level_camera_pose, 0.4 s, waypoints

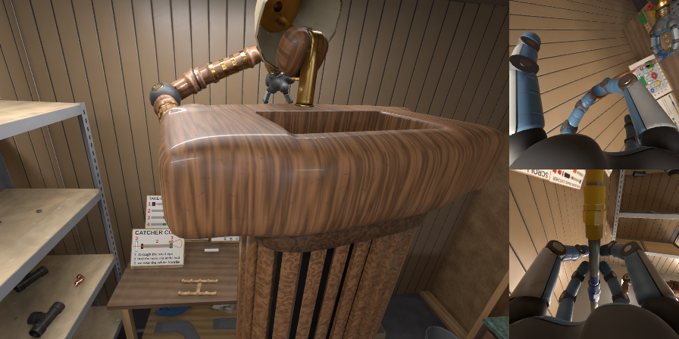R 160 659 1159, -99 0 17, -12 -71 -70, 30, tips 0 -25 178, 25 0 178, 0 25 178, -24 0 178. L 165 124 1158, 44 67 60, 29 53 -80, 0, tips 0 8 163, 121 0 175, 0 -7 163, -121 0 174. Base. Camera 1127, 2 39 92, 100 -5 0
R540665540401500517488429430030t500500500i500500500m500500500r500500500 L541531540544567560529553420000t500500500i500500500m500500500r500500500 B500500500

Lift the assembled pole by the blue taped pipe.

R540661540401500515489429430015t501509496i488492494m494489495r510507495 L548529527544565562527556422000t500496498i500500499m500505497r499500500
